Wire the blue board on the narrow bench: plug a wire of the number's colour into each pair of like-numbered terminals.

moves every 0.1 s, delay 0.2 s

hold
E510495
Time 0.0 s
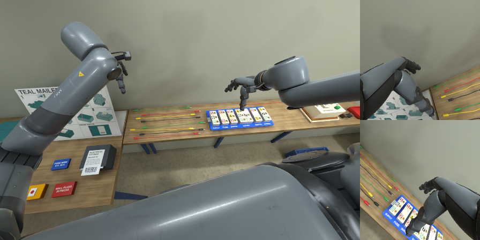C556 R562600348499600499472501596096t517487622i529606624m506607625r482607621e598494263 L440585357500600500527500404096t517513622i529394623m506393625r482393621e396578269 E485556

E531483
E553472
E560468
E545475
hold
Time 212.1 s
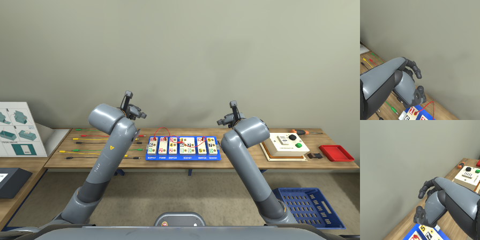C548 R551605347452569554584516552010t517528607i526565609m506544575r487540566e585621242 L457600351554570547576484437009t517472607i526436609m506456575r487460567e420620248 E500548

hold
R499501500
hold
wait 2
R496501499498497496500t500499500i500501500 L498500499
R490503499497494492500 L496500499500499500500
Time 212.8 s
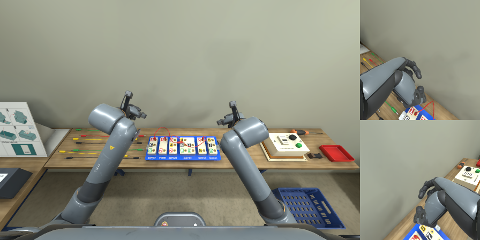C548 R551606347453569554584516552010t517528607i526565609m506544575r487540566e585621242 L457600351554570547576484437009t517472607i526436609m506456575r487460567e420620248 E500548

R484505499496492488500 L495500500500498500500
R480506499495490484500 L493500500500498500500
R476507499494487481500 L491500500500497500500
R474508498493486479500 L490500500500497500500
R473509497493485479500e505490532 L489500499500496500500
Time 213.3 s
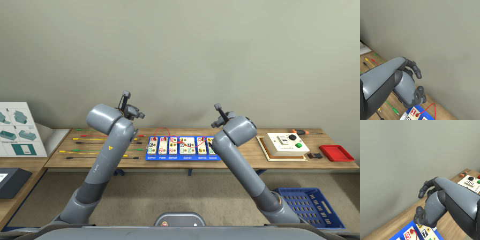C548 R543608346462581544578503563011t517527607i526566609m506544575r487540566e587620248 L454600351553570549578484439009t517472607i526436609m506456575r487460567e419620248 E500548

R472509497493485479500 L487500499501495500500
R472509498493485478500 L485500499501495500500
R472509498493486478500 L484500499500495500500
R471510498493486479500 L483500499500495500500
R471510497493485479500 L484500500500494500500
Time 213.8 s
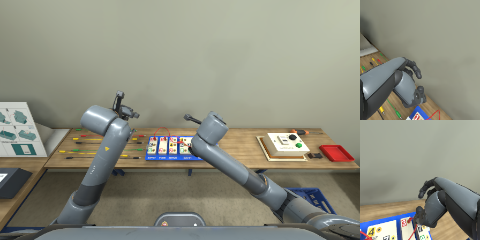C548 R530614344489596526555484582011t517527607i526566609m506544575r487540566e588615264 L447600350549569553582484446009t517472607i526436609m506456575r487460567e419620245 E500548

R471510497493485479500e486489529 L485500500500494500500e496498498
R472510497493486479500e484488529 L487500499500495500500
R471510497492486479500 L488500499500496501500
R472511496492486480500 L489500500500497500500
R474510496493486481500e475497514 L491500500500497500500
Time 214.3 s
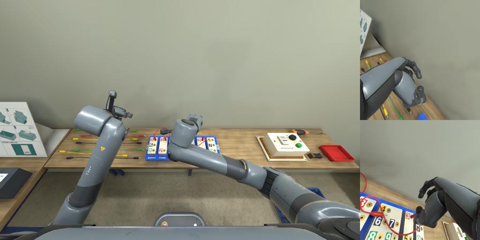C548 R516620341523596516523479595011t517527607i526566609m506544575r487540566e580610280 L439600350543569558587484454009t517472607i526436609m506456575r487460567e418620244 E500548

R477509497494488483500e473504504 L493500499500497500500
R481507497496490487500e476506499 L495500499
R487505498497493491500e483504498 L496500500500499500500
R494503499498497495500e492502499
hold
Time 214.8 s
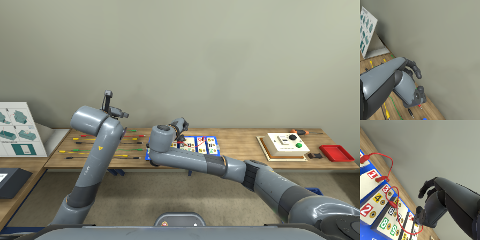C548 R504624340549586515496486599011t517527607i526566609m506544575r487540566e567609286 L435600350541569560589484458009t517472607i526436609m506456575r487460567e418620243 E500548

hold
R500500499
L500499499
hold
R502499500501501502500t500499500i500501500
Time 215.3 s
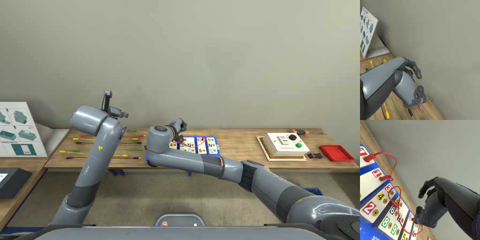C548 R503624339551585514494487599011t517527607i526566609m506544575r487540566e564609286 L434600350540569560589484458009t517472607i526436609m506456575r487460567e418620243 E500548

R506497500503504506500
R511495499505508510500 L500500500
R515492499506511515500
R518491498507514517500
R519490498508515518500
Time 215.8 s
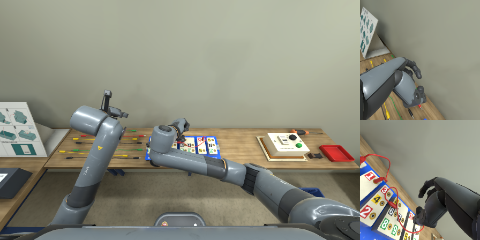C548 R506623339543589515504482598012t517526607i526567609m506544575r487540566e566611284 L434600350540569560589484458009t517472607i526436609m506456575r487460567e418620243 E500548

R520491498508515519500
R520491498508515519500
R519491497508515518500
R519491497508515518500
R519492497508515518500e508507478
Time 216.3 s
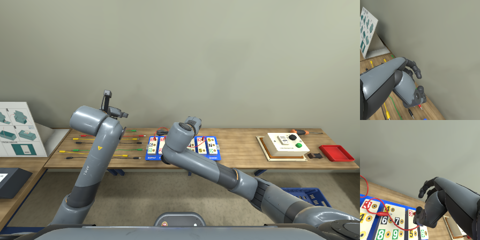C548 R515618339513597519538477590012t517526607i526567609m506544575r487540566e572616273 L434600350540569560589484458009t517472607i526436609m506456575r487460567e418620243 E500548

R519492497508514518500e507506478
R519492497508514518500e505507476
R518492497508515519500e502507475
R518492497508515519500
R518493496508515518500
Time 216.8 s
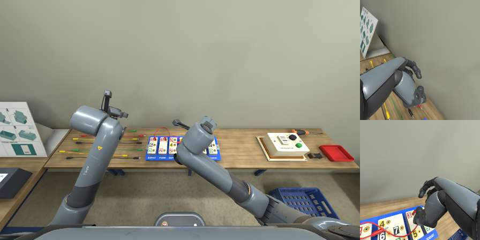C548 R525614338487594533567484572013t517526607i526567609m506544575r487540566e576621261 L434600350540569560589484458009t517472607i526436609m506456575r487460567e417620243 E500548

R518493496508515518500
R518494497508515519500
R517501498508514518500
R515512498507514517500
R511525500506511514500e503500467
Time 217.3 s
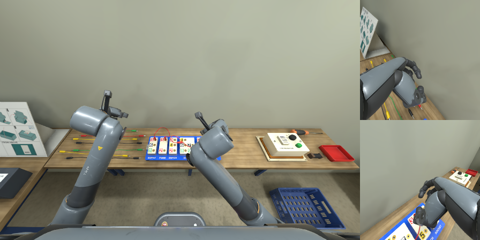C548 R534610337467579552587504549013t517526607i526567609m506544575r487540566e575624246 L434600350540569560589484458009t517472607i526436609m506456575r487460567e418620243 E500548

R505536502504506508500e507498472
R501541504e507497479
R498541504500501500500e505496485
R498536503e504497491
R498527502500500500500e503499494
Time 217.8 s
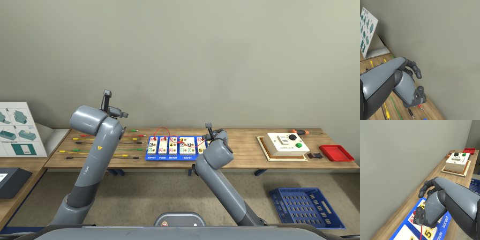C548 R537625338462569561591516538013t517526607i526567609m506544575r487540566e576624231 L434599350540569560589484458009t517472607i526436609m506456575r487460567e417620243 E500548

R499517501e502500497
hold
hold
hold
hold
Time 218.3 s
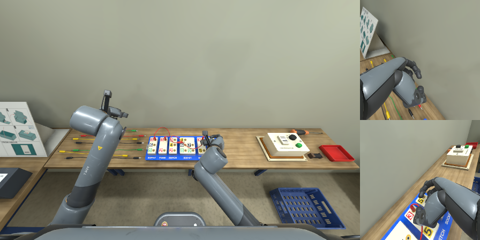C548 R537636339463569562591516537013t517526607i526567609m506544575r487540566e578623228 L434600350540569560589484458009t517472607i526436609m506456575r487460567e417620243 E500548

R500500500
hold
hold
hold
hold
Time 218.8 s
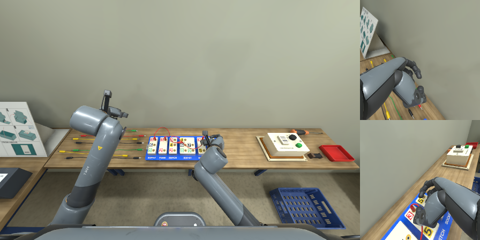C548 R537636339463569562591516537013t517526607i526567609m506544575r487540566e578623228 L434600350540569560589484458009t517472607i526436609m506456575r487460567e418620243 E500548

hold
hold
R498506503
R495511508
R492512513
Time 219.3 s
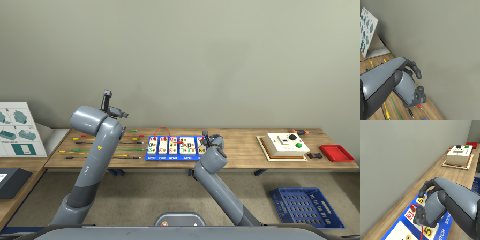C548 R537636339463569562591516537013t517526607i526567609m506544575r487540566e578623228 L434600350540569560589484458009t517472607i526436609m506456575r487460567e418620243 E500548

R490509517
R490506517
R492503515
R495501508
hold
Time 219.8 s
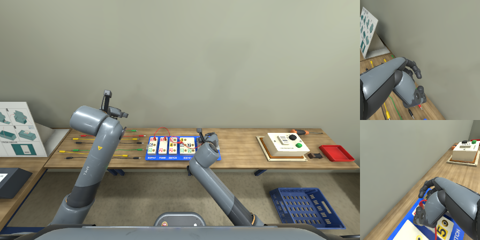C548 R532641347463569561591516537013t517526607i526567609m506544575r487540566e574624234 L434600350540569560589484458009t517472607i526436609m506456575r487460567e418620243 E500548

R500499500
hold
hold
hold
hold
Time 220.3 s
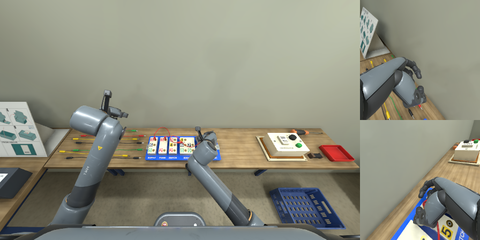C548 R531641348463569561591516537013t517526607i526567609m506544575r487540566e573625236 L434600350540569560589484458009t517472607i526436609m506456575r487460567e418620243 E500548

Rt500504500i500495499
Rt500505500
Ri500495500
Ri500495500
Ri500495500
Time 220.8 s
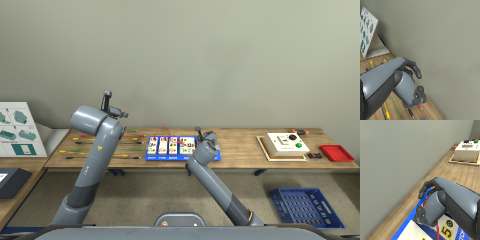C548 R531641348462569562591516537007t517530607i525562609m506544575r487540566e573625236 L434600350540569560589484458009t517472607i526436609m506456575r487460567e418620243 E500548

Rt500501500i500495500
Rt500502500i500495500
Rt500504500i500495500
Rt500504500i500495500
Rt500504500i500495500
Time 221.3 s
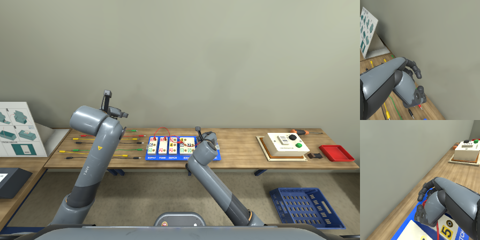C548 R531641348463569561591516537000t517532608i525555609m506544575r487540566e573625236 L434600350540569560589484458009t517472607i526436609m506456575r487460567e418620243 E500548

Rt500504500i500495499
Rt500504500i500496499
Rt500501499i500499499
Rt500502499i500498499m500500498r500500498
Rm500500497r500500497
